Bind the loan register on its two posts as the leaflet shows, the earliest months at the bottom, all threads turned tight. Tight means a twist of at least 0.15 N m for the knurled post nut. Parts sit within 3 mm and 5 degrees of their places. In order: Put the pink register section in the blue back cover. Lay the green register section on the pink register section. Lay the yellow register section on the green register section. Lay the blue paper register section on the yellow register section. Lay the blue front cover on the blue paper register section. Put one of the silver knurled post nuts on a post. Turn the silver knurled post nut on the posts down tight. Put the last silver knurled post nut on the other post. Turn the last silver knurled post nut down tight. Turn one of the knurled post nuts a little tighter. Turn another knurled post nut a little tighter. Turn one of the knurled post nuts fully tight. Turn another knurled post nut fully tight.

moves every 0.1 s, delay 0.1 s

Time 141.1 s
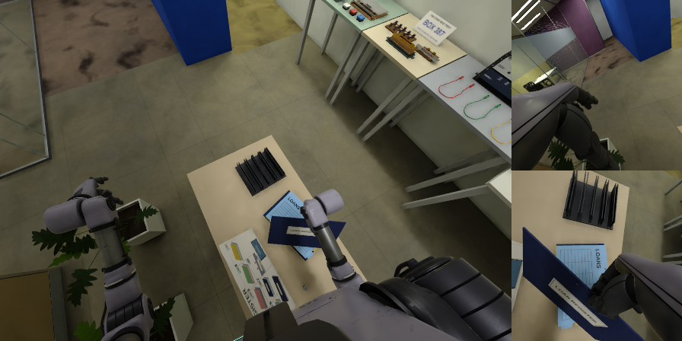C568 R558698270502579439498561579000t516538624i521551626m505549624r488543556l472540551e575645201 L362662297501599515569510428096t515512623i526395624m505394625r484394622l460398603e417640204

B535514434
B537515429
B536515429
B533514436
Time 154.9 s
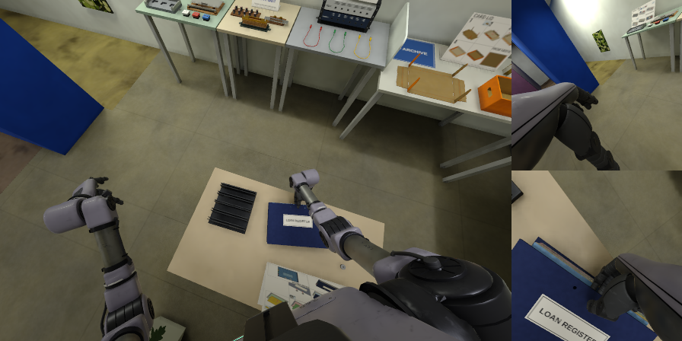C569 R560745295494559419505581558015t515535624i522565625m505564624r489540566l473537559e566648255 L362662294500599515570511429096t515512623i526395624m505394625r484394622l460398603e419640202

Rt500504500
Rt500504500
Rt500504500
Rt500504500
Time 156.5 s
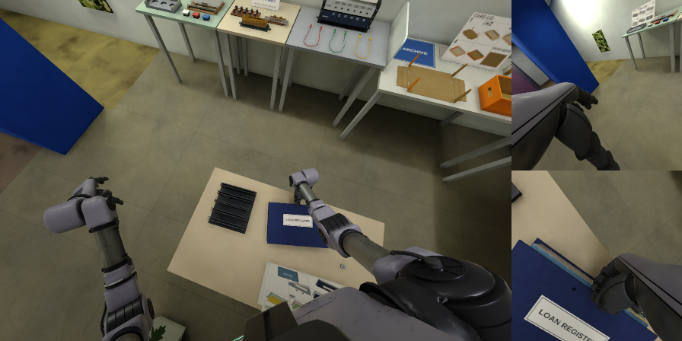C569 R560745296494558419505581558000t515549621i522561624m505561624r489540559l473537554e565647257 L362662294500599515570511429096t515512623i526395624m505394625r484394622l460398603e419640202

R500500505
Rr500501498l500501499
hold
hold
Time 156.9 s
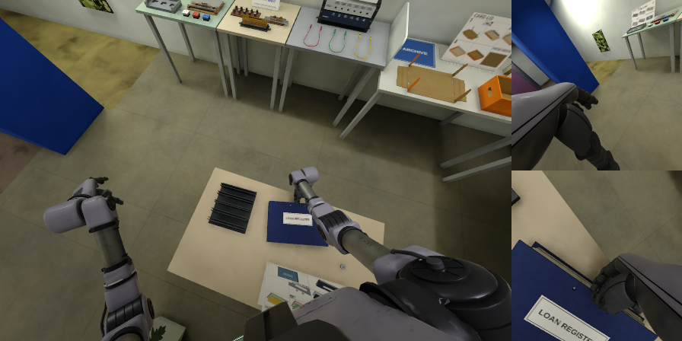C569 R560745298494558419505581558000t515549621i522561624m505561624r488541557l473539552e564646259 L362662294500599515570511429096t515512623i526395624m505394625r484394622l460398603e419640202

hold
R500501500m500485492r500501500l500501499
R500502500
R500502500
R500502500
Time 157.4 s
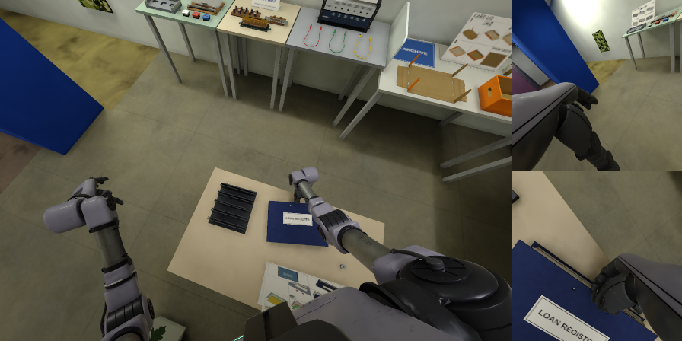C569 R560746298494558419505581558000t515549621i522561624m505561624r488543556l472540551e564646260 L362662294500599515570511429096t515512623i526395624m505394625r484394622l460398603e419640202

Rt506524486
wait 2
Rt502513494i499491497m500492496
Rt499500500i500500501m500499500
Ri500501500m500501500
Rt500499500
Ri500500499m500500499
Rt500499499i500500499m500500499
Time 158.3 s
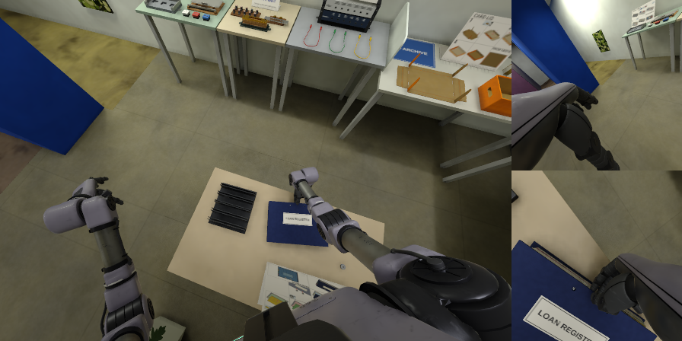C569 R560746298494558419505581558002t515547622i522563625m505564624r488543556l472540551e564646260 L362662294500599515570511429096t515512623i526395624m505394625r484394622l460398603e419640202

Rt500494500i500504500m500504500
Rt500481501i501510500m500510500r500498505l500499504
Rt500479503i501512501m500512501r500497506l501497505
Ri501511500m500510501r500498508l501498506
Ri500503501m500502501l500499505
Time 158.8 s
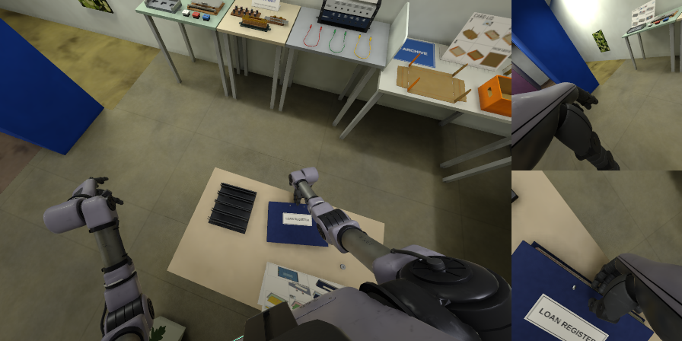C569 R560746298494558419505581558025t515533623i523572625m505572624r488541560l473539554e564646260 L362662294500599515570511429096t515512623i526395624m505394625r484394622l460398603e419640202

Ri500498500m500497501r500500504
Ri499495500m500495500l500500502
Ri500495500m500496500l500500501
Ri500496500m500497500
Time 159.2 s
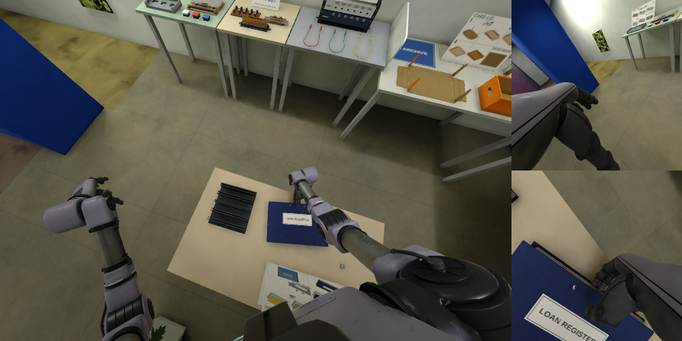C569 R560746298494558419505581558033t515525624i523573625m505573625r489540565l473538559e564646260 L362662294500599515570511429096t515512623i526395624m505394625r484394622l460398603e419640202

Ri500497500m500497500
hold
Ri500499500
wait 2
R500499500
R500498501t500499500
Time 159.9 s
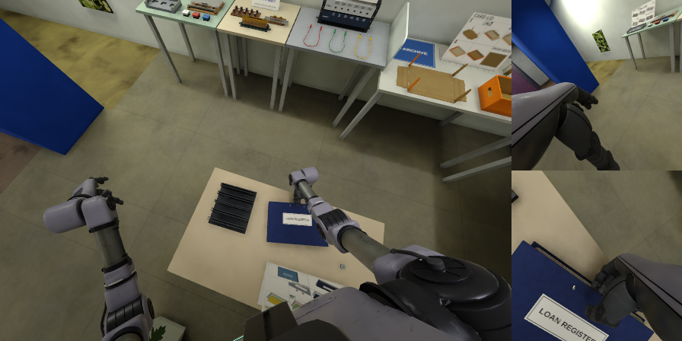C569 R560746298494558419505581558030t515525624i523570625m505570625r489540566l473538559e564646260 L362662294500599515570511429096t515512623i526395624m505394625r484394622l460398603e419640202

R500498502501500500500
R500497503503500500500
R500497504506500500500
R501498504509500499500
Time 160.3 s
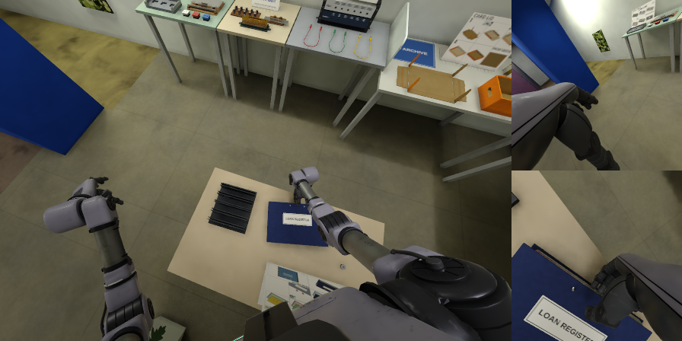C569 R560745299494562422505578562031t515524624i523570625m505569625r489540566l473538559e565647257 L362662294500599515570511429096t515512623i526395624m505394625r484394622l460398603e419640202

R500498503511500499500
R500498503511500499500
R500497502507500500500
R500495502501500500500
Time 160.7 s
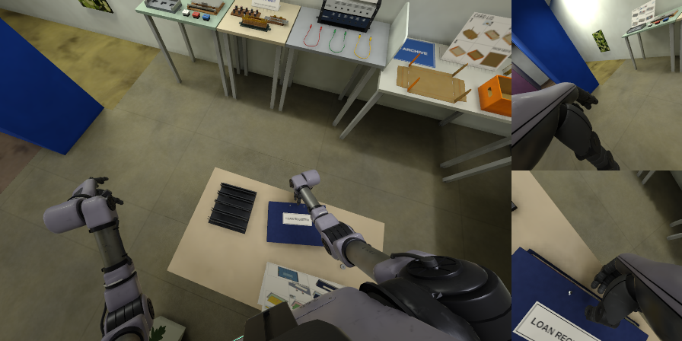C569 R560744301495572431506569572031t515524624i523570625m505569625r489540566l473538559e568650248 L362662294500599515570511429096t515512623i526395624m505394625r484394622l460398603e419640202

R500491501495500500500
R500488502492500501500
R500486502491500501500
R501487501491500501500
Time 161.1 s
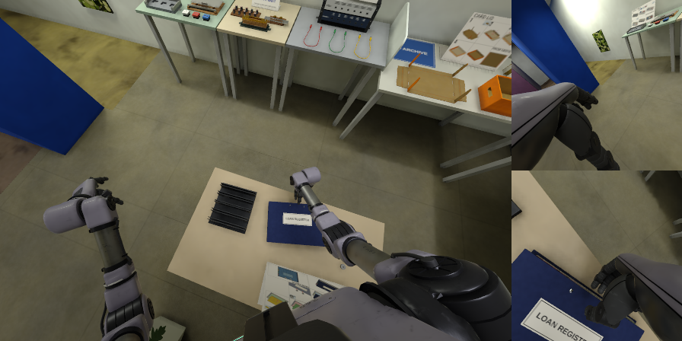C569 R560740301495566425505575566031t515524624i523570625m505569625r489540566l473538559e568649251 L362662294500599515570511429096t515512623i526395624m505394625r484394622l460398603e419640202

R500489501492500501500
R500492500494500500500
R499495500496500500500
R500498500
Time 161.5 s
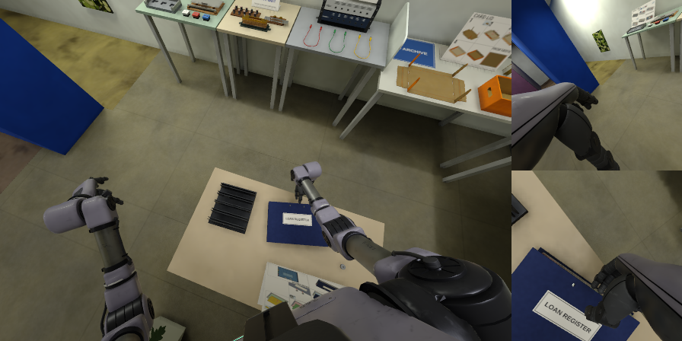C569 R560736301494559420505580559031t515524624i523570625m505569625r489540566l473538559e568648255 L362662294500599515570511429096t515512623i526395624m505394625r484394622l460398603e419640202

hold
hold
hold
R502495498500496503500t500496500i500504500m500504500
R506488497500490505500t500493500i501507500m500507500
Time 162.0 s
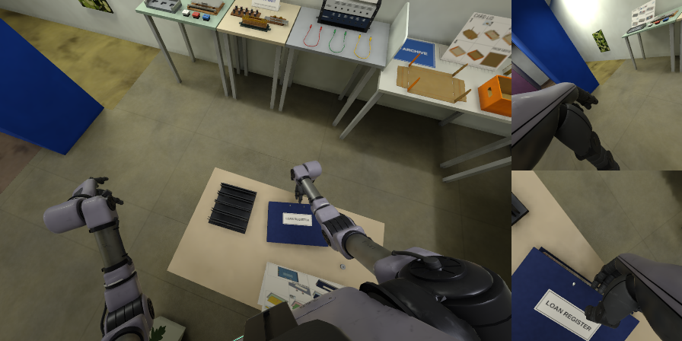C569 R560736301494559419504581558031t515524624i523570625m505569625r489540566l473538559e569648255 L362662294500599515570511429096t515512623i526395624m505394625r484394622l460398603e419640202

R510481494501483509500
R513475493502478512500
R515470490502474514500i500501500
R517468490501472515500
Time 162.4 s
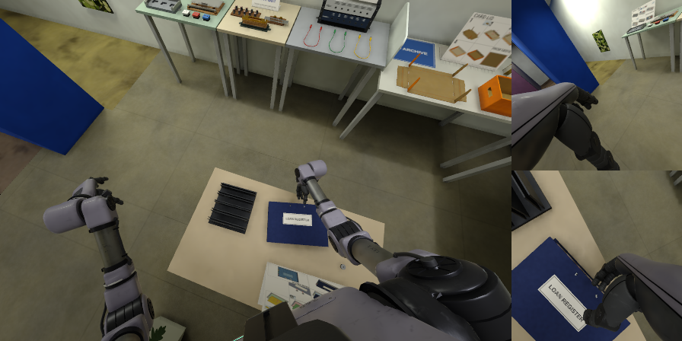C569 R564729299505560420482579559044t515518624i523576625m505576625r489540566l473538559e575648250 L362662294500599515570511429096t515512623i526395624m505394625r484394622l460398603e419640202

R518469489501471516500
R520472488501471516500
R523478486501471516500
R526484485501471516500
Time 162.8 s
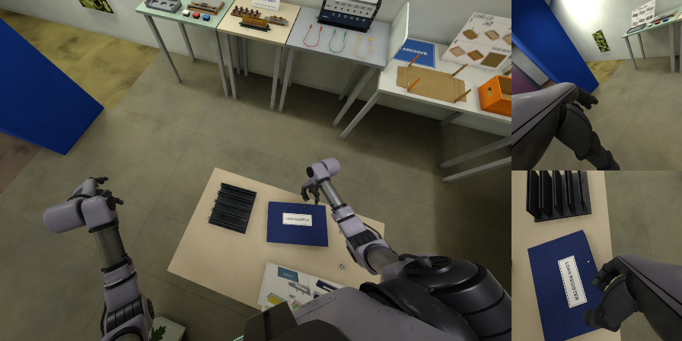C569 R572716295523566428444569545044t515517624i523576625m505576625r489540566l473538559e588647243 L362662294500599515570510429096t515512623i526395624m505394625r484394622l460398603e419640202

R529490483501471516500
R530494482501472516500
R532496481501471516500
R532496482502471516500
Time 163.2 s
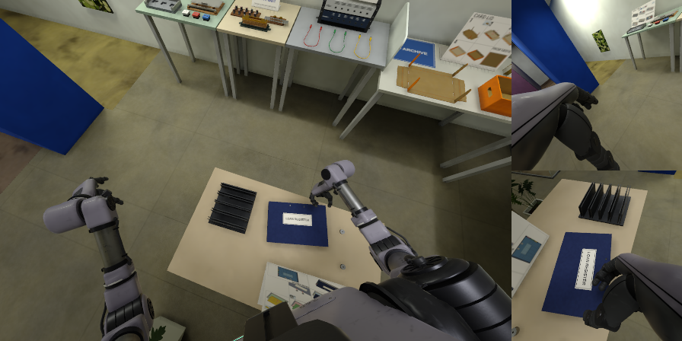C569 R584711288535574442417553517044t515517624i523576625m505576625r489540566l473538559e603641239 L362662294500599515570511429096t515512623i526395624m505394625r484394622l460398603e419640202

R532496482502472515500
R533496481502472515500
R532496481501472515500
R533496482501471516500
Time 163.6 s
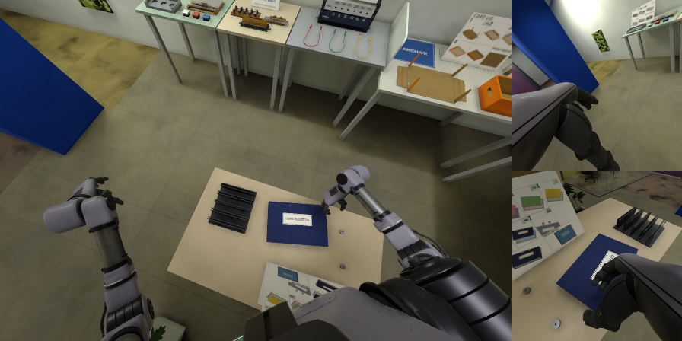C569 R597710281538584460408533481044t515517624i523576625m505576625r489540566l473538559e617632236 L362662294500599515570510429096t515512623i526395624m505394625r484394622l460398603e419640202

R534496482501471516500
R534496482502471516500
R533496482502472515500
R531497483502473514500
